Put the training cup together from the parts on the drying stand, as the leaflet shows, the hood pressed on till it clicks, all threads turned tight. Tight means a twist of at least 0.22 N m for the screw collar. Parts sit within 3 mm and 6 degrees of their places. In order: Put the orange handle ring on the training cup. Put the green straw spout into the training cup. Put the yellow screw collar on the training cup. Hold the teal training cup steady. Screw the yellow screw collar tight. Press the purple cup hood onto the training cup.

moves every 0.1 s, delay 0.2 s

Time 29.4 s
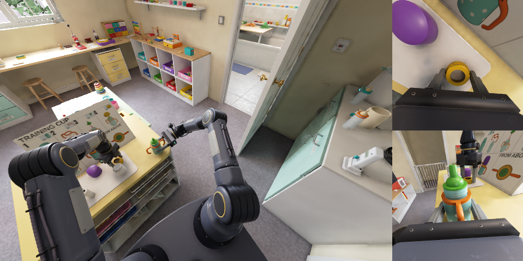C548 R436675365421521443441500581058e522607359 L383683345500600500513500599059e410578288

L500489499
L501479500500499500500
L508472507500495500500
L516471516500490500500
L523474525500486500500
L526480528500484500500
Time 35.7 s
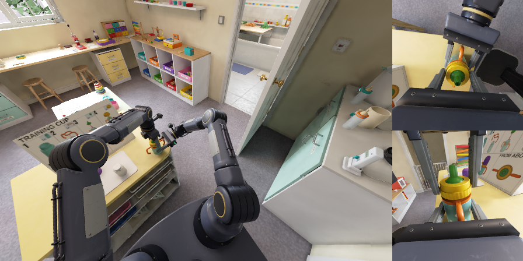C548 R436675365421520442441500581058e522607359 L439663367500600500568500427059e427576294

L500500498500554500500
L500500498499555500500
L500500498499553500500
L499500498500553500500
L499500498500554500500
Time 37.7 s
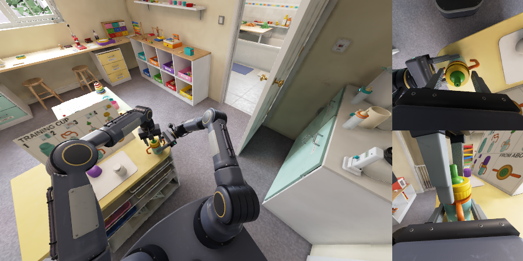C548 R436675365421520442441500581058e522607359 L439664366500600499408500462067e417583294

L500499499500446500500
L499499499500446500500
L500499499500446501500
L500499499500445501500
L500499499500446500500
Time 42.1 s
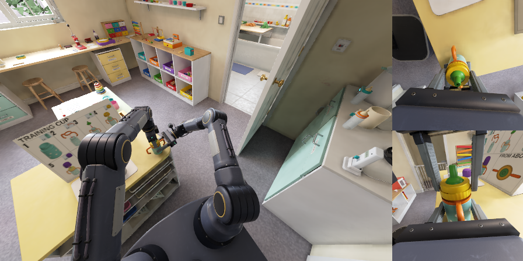C548 R436675365421520442441500581058e522607359 L438663367500600501460499592058e445573294

L500500498500550499500
L500500498500552500500
L500500498499551500500
L500500498499551500500
L500500497499551500500
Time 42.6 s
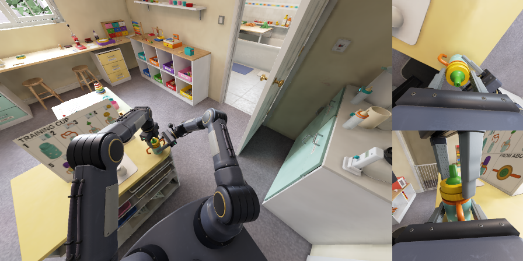C548 R436675365421520442441500581058e522607359 L438663367500600501539499592058e440573294

L500500497500552500500
L500500497499552500500
L500500497499551500500
L500500497499552500500
L499500497499551500500
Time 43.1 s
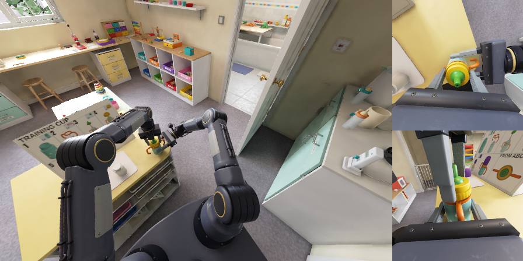C548 R436674365421521442441500581058e522607359 L439664367500600501597500523058e433574294

L499500497499552500500
L499500497499552500500
L499500497499552500500
L499500498500551500500
L499499498500551500500
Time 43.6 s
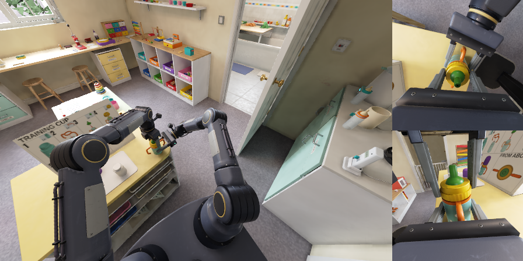C548 R436675365421521442441500581058e522607359 L439664367500600500575500434058e428576294

L499499498500552500500
L499499498500550500500
L499499498500550500500
L499499498500546500500
L499499498500542500500
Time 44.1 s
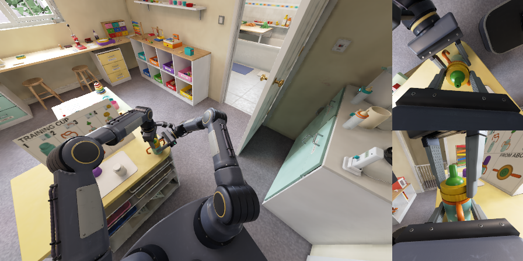C548 R436675365421521442441500581058e522607359 L439664367500600500490500400058e422579294

L499499498500533500500
L499499498499529500500
L500499498499524500500e494508502
L500499498500519500500
L499499498500512500505
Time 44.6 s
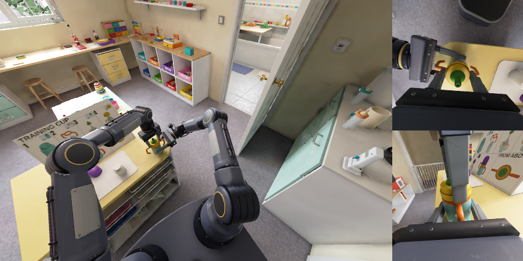C548 R436675365420521444443500582058e523607359 L438664367500600500430500429059e419581294

hold
hold
hold
hold
hold
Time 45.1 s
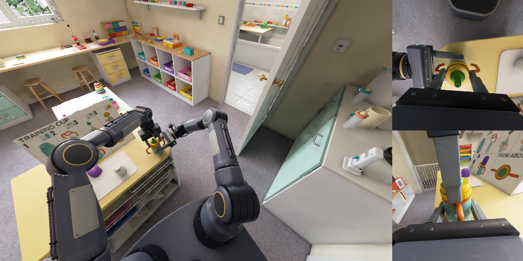C548 R436675365420521444443500582058e523607359 L438664367500600500419500441059e418583294

L500500498500501500513
hold
L500499499
hold
hold
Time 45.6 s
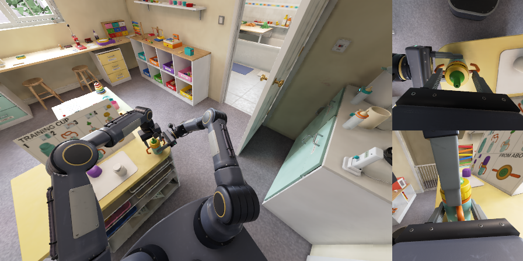C548 R436675365421520443441500581058e522608359 L438664366500600500418500442072e417583294

hold
L500486499
L498472498500498500500
L489467494500490500500
L477473488500479500500
L466486483500469500500
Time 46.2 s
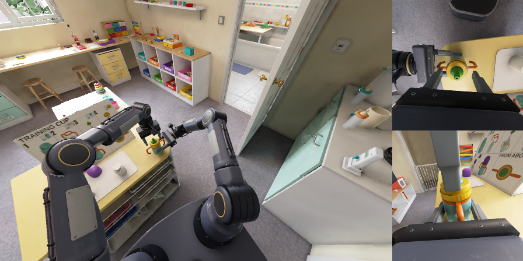C548 R436675365421520442441500581058e522608359 L438657366500600500420500440072e418581293

L459498480500463500500
L457505479500460500500
L456506479500459500500
L457505479499460500500
L456505479499459500500
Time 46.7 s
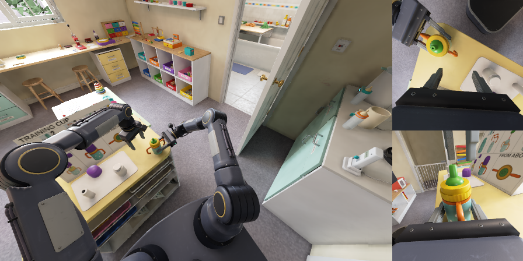C548 R436675365421520442441500581058e522608359 L418653357500600500471500404072e410572283

L457505479500459500500
L457506479500460500500
L457505479500460500500
L457505479500460500500
L457505480500460501500
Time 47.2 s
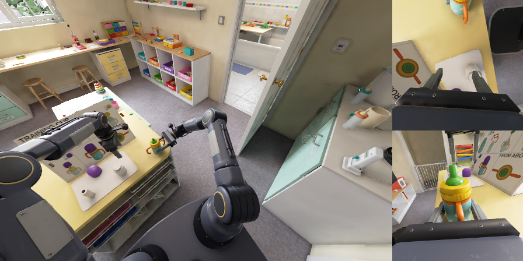C548 R436675365421520442441500581058e522608359 L395656347501600500545500411072e402568275

L457505480500460500500
L458505480500461500500
L457506479500461500500
L460508480500462500500
L464511483500466500500
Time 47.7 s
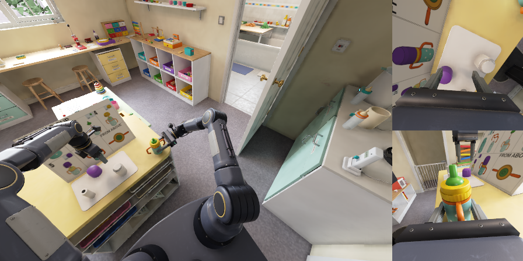C548 R436675365421520442441500581058e523608359 L372660336500600500594500465072e397568269

L477516489500478500500
L490518494500490500500
L498511498
L500504499
hold
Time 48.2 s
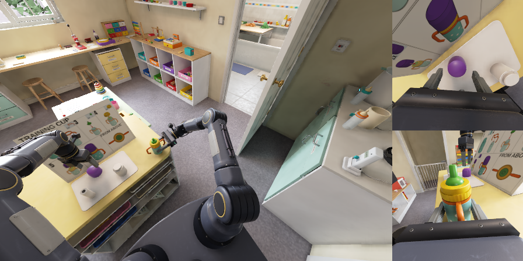C548 R436675365421520442441500581058e523608359 L358667330501600500600499508072e393572269

hold
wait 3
L501499500
hold
hold
hold
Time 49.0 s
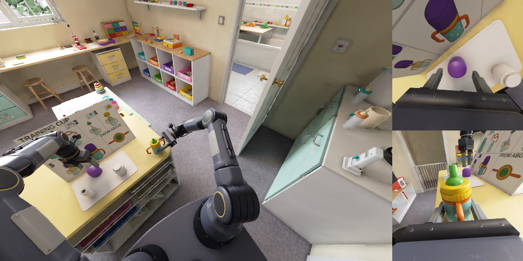C548 R436675365421520442441500581058e523608359 L358668330501600500600499508072e392572269

L501510498
L501521497
L500527497
L500525498500500501494
L500520498
L501513499500500500500
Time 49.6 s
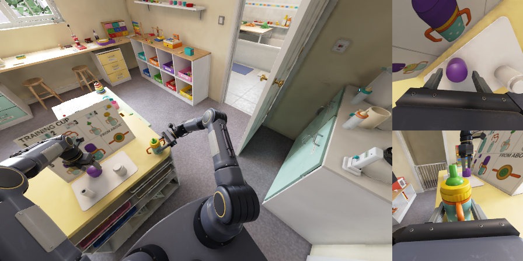C548 R436675365421520442441500581058e523608359 L359675330501600500600499508072e391576271

L500506500
hold
L501499499
L501499499500500500460
L501499499500500500460
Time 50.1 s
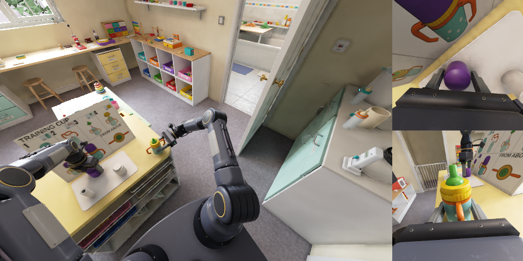C548 R436675365421520442441500581058e523608359 L358682330500600500600500508066e390579272

L500499499500500500490
L500499499500500500490
L500499499500500500490
L501499500500500500490
L501499500500500500490
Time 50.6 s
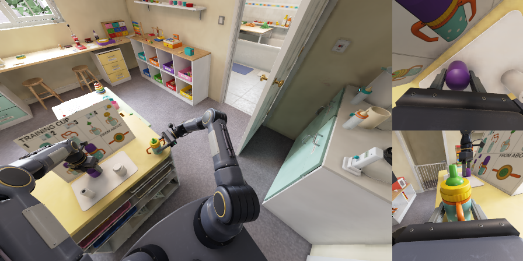C548 R436675365421520442441500581058e523608359 L358681329500600500600500508053e390579272

hold
hold
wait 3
L500487499
L503475500
L517470506
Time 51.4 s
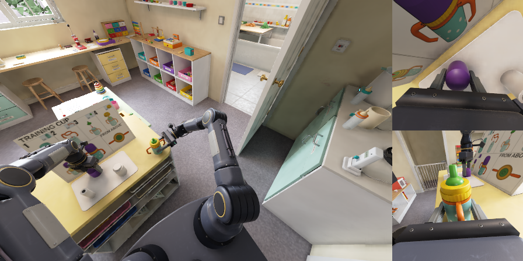C548 R436675365421520442441500581058e523608359 L359681330500600500600500508053e390579272

L531473513
L543475519
L548480521
L550482522
L549482522500501500500
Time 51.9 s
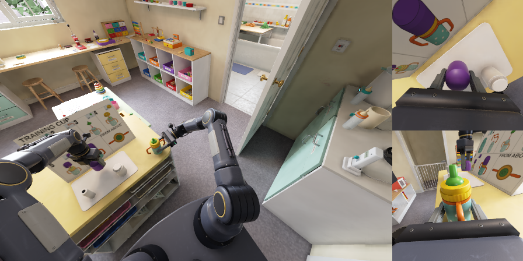C548 R436675365421520442441500581058e523608359 L370668335500600500600500508053e397570272

L550482522
L549483521
L550483522
L550482522
L550482522
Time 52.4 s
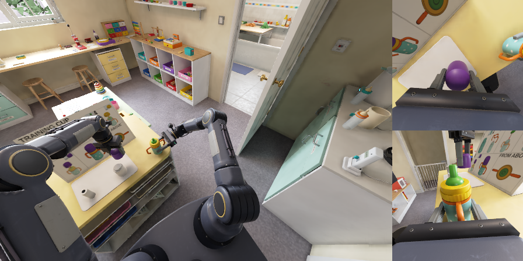C548 R436675365421520442441500581058e522608359 L396659347500600500600500507053e410565278

L549483522501501500500
L549483521
L548484521
L544493519
L538504517
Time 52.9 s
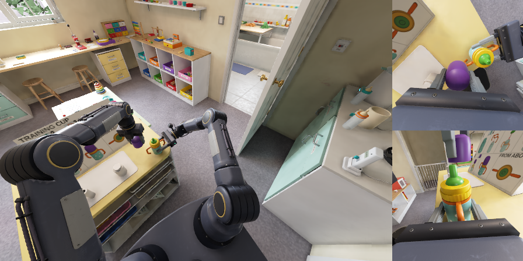C548 R436675365421520442441500581058e522608359 L423650359500600500600500506053e424565285

L522514509
L508518502
L500513498500500499500
hold
L499499499
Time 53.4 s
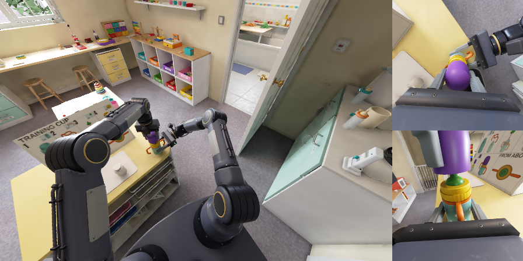C548 R436675365421520442441500581058e522608359 L439653366500600500600500506054e433570291

hold
hold
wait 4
L499499498
hold
hold
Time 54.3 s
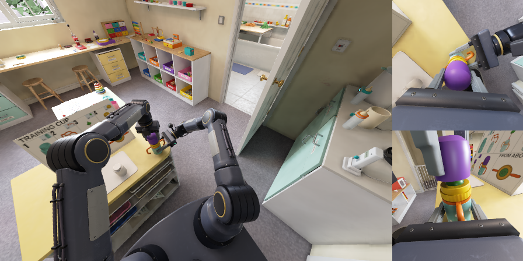C548 R436675365421520442441500581058e522608359 L439654366500600500600500506058e432571292

hold
L500507500
L500513501
L499515501
L500514500
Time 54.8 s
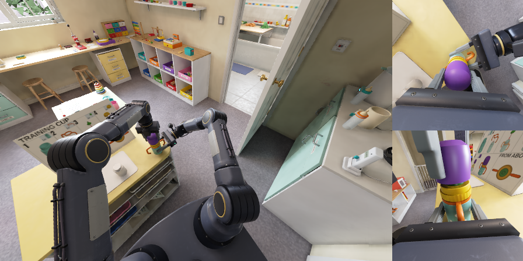C548 R436675365421520443441500581058e522608359 L438656367500600500600500506058e432571292

L500514498
L500513498
L500514498
hold
hold
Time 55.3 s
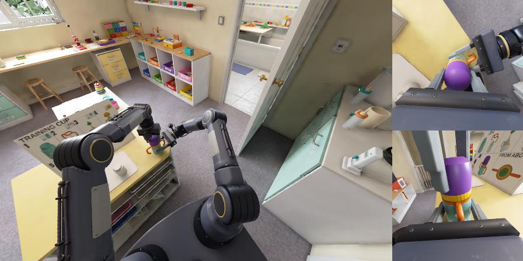C548 R436675366421520443441500581058e522608360 L438660368500600500600500506058e432574294

L499507498
L499502498
L499498498
L500494498
hold
hold
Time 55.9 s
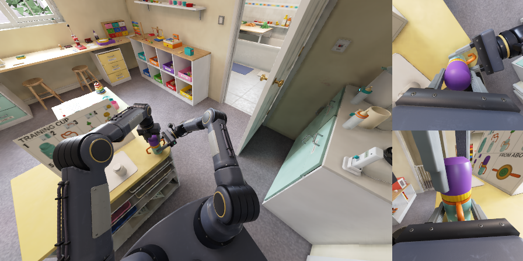C548 R436675365421521442441500581058e522608359 L438660367500600500600500506058e432574293

hold
L500495499
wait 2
L500498498
R500502499500500500524 L500501498500501500518
hold
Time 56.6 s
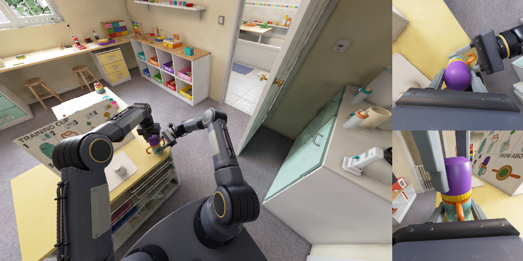C548 R436674365421520442441500581058e522607359 L438659367500600500600500506058e433573293

R500500499
hold
hold
hold
R502499500 L499499499
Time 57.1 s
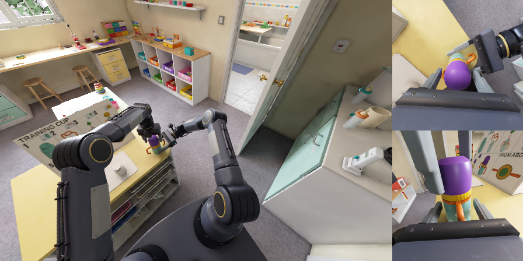C548 R436675365421520442441500581082e522608359 L438659367500600500600500505076e433573293

R510498506 L499489499
R520497513 L500478498
R530496521 L501465498
R536496525 L500460498
R537496526 L499459499
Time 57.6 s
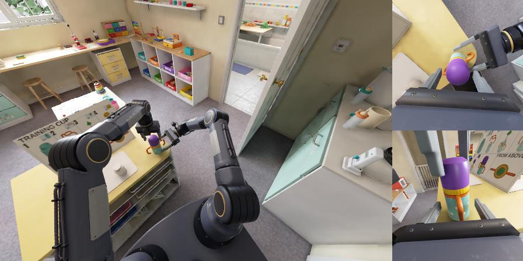C548 R442674369421520442441500581082e524608359 L438653367500600500600500505076e433572292

R531497521 L500467499
R522498514 L500476499
R513498508 L500485498
R505498503 L500493498
hold
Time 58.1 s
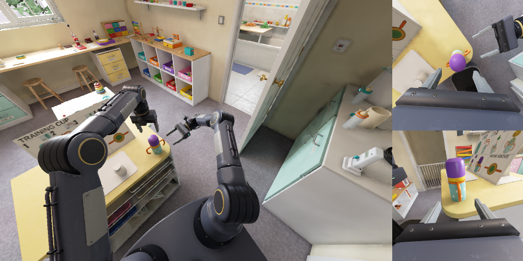C548 R458673381421520442441500581082e531611360 L438636367500600500600500505076e434567289

hold
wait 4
R499499498
hold
hold
hold
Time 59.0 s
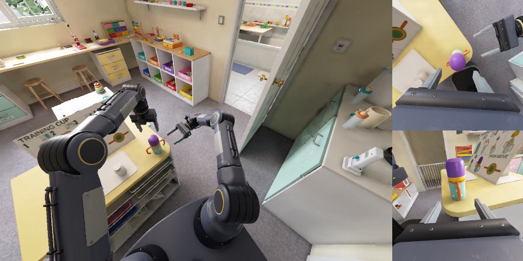C548 R458673381421520442441500581082e532611360 L438635367500600500600500505076e434567289

R500499499
hold
hold
hold
hold
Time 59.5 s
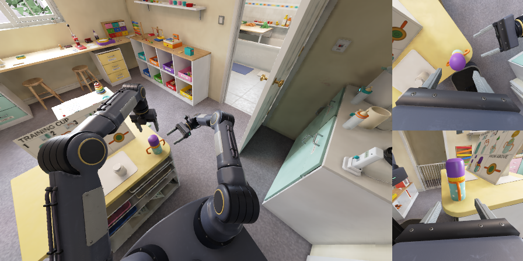C548 R458673381421520442441500581082e532611360 L438635367500600500600500505076e434567289

hold
hold
hold
hold
hold
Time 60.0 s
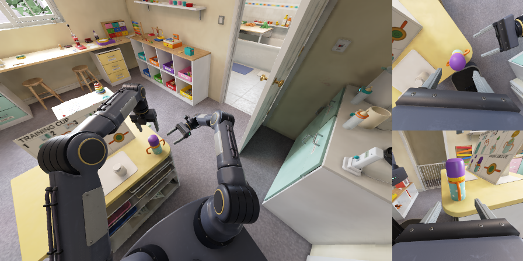C548 R458673381421520442441500581082e532611360 L438635367500600500600500505076e434567289

done
